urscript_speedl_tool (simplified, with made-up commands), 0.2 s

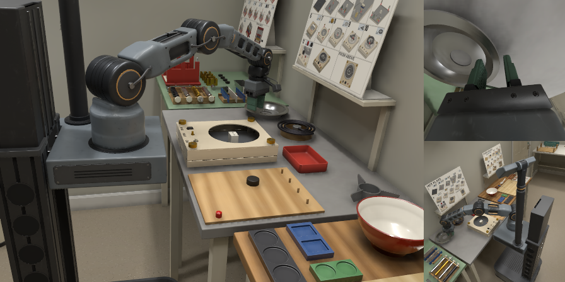R 189 449 1404, 0 100 0, -67 0 -75, 35. Base. Camera 501, 2 40 92, 100 -5 0

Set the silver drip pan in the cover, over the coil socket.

speedl(in_tool([0.007, 0.005, 0.065, 0.00, 0.00, 0.00]), a=5)
rq_move(160)
set_base([0.000, 0.000, 0.00])
